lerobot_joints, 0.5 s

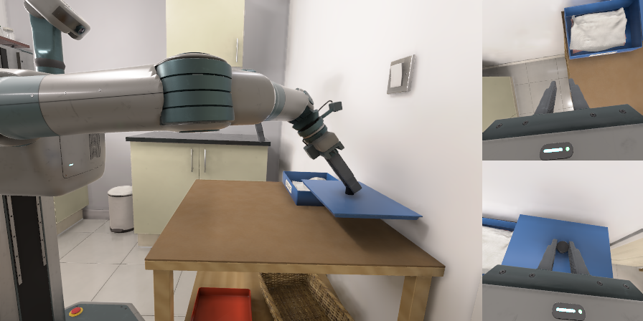R joints 96 16 -93 75 -120 70 -115, 862 -57 107, 64 0 -77, -1 -100 0, 29. L joints 125 54 -115 98 100 -79 40, 658 378 182, 28 0 -96, 0 -100 0, 32. Torso joints 549. Base. Camera 552 -689 278, 2 98 -18, 100 -1 4
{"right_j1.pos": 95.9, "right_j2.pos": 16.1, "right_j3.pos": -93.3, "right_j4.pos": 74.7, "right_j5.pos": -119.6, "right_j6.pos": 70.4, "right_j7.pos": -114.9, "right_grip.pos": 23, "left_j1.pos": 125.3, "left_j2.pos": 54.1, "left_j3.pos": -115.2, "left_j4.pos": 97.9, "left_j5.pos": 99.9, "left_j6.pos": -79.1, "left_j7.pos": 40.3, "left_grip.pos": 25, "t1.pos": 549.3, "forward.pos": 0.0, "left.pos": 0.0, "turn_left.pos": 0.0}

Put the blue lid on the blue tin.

{"right_j1.pos": 96.0, "right_j2.pos": -1.8, "right_j3.pos": -93.4, "right_j4.pos": 59.4, "right_j5.pos": -119.3, "right_j6.pos": 72.5, "right_j7.pos": -112.2, "right_grip.pos": 15, "left_j1.pos": 125.4, "left_j2.pos": 54.1, "left_j3.pos": -115.2, "left_j4.pos": 98.0, "left_j5.pos": 99.9, "left_j6.pos": -79.1, "left_j7.pos": 40.3, "left_grip.pos": 25, "t1.pos": 549.4, "forward.pos": 0.2, "left.pos": 0.1, "turn_left.pos": 0.0}
